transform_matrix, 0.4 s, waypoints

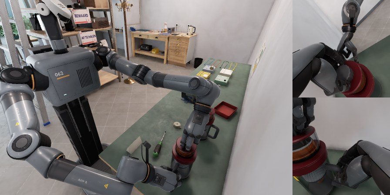R 724 41 107, -2 69 -73, 100 3 0, 9, tips 17 33 123, 25 59 124, 6 60 124, -14 43 56. L 725 131 226, 1 0 -100, -17 99 0, 35, tips 17 -21 123, 26 -73 125, 6 -71 124, -14 -43 56. Camera 822 -255 686, -53 64 -56, 77 64 0
right matrix: -0.024 1.000 -0.019 0.724 0.727 0.030 0.686 0.041 0.686 0.002 -0.728 0.107; gripper: 0.009; thumb: 0.017 0.033 0.123; index: 0.025 0.059 0.124; middle: 0.006 0.060 0.124; ring: -0.014 0.043 0.056
left matrix: -0.986 -0.167 0.005 0.725 -0.167 0.986 0.000 0.131 -0.005 -0.001 -1.000 0.226; gripper: 0.035; thumb: 0.017 -0.021 0.123; index: 0.026 -0.073 0.125; middle: 0.006 -0.071 0.124; ring: -0.014 -0.043 0.056

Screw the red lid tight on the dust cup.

right matrix: -0.025 0.999 -0.021 0.724 0.726 0.033 0.687 0.042 0.687 0.002 -0.726 0.108; gripper: 0.000; thumb: 0.021 0.063 0.110; index: 0.024 0.043 0.118; middle: 0.006 0.049 0.120; ring: -0.013 0.043 0.056
left matrix: -0.984 -0.176 -0.002 0.724 -0.176 0.984 0.005 0.131 0.001 0.005 -1.000 0.226; gripper: 0.022; thumb: 0.017 -0.020 0.123; index: 0.026 -0.074 0.125; middle: 0.006 -0.071 0.125; ring: -0.013 -0.043 0.056
